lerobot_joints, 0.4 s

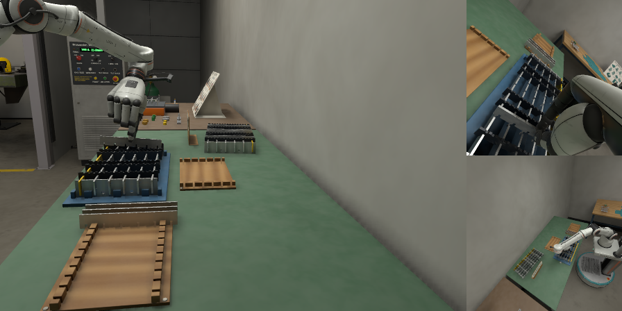R joints -39 50 60 -72 139 90, 548 295 98, -14 -5 -99, -28 -96 9, 0, tips 21 57 175, 23 76 178, 9 64 89, -15 61 80, -31 59 72. Torso joints 524. Base. Camera 482 -863 344, 33 91 -26, 94 -34 2
{"j1.pos": -39.2, "j2.pos": 50.1, "j3.pos": 59.7, "j4.pos": -71.8, "j5.pos": 139.2, "j6.pos": 90.0, "grip.pos": 0, "thumb_x.pos": 21.3, "thumb_y.pos": 56.5, "thumb_z.pos": 175.5, "index_x.pos": 23.3, "index_y.pos": 76.0, "index_z.pos": 177.5, "middle_x.pos": 9.3, "middle_y.pos": 64.4, "middle_z.pos": 89.2, "ring_x.pos": -14.7, "ring_y.pos": 60.8, "ring_z.pos": 79.7, "little_x.pos": -31.1, "little_y.pos": 59.3, "little_z.pos": 72.5, "t1.pos": 523.8, "forward.pos": 0.0, "left.pos": 0.0, "turn_left.pos": 0.0}

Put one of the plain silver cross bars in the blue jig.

{"j1.pos": -39.1, "j2.pos": 50.1, "j3.pos": 60.4, "j4.pos": -70.8, "j5.pos": 137.9, "j6.pos": 91.1, "grip.pos": 0, "thumb_x.pos": 24.9, "thumb_y.pos": 70.5, "thumb_z.pos": 170.5, "index_x.pos": 25.3, "index_y.pos": 62.9, "index_z.pos": 172.5, "middle_x.pos": 9.3, "middle_y.pos": 64.3, "middle_z.pos": 88.9, "ring_x.pos": -15.1, "ring_y.pos": 61.3, "ring_z.pos": 79.5, "little_x.pos": -30.2, "little_y.pos": 58.8, "little_z.pos": 72.9, "t1.pos": 523.8, "forward.pos": 0.0, "left.pos": -0.1, "turn_left.pos": 0.0}
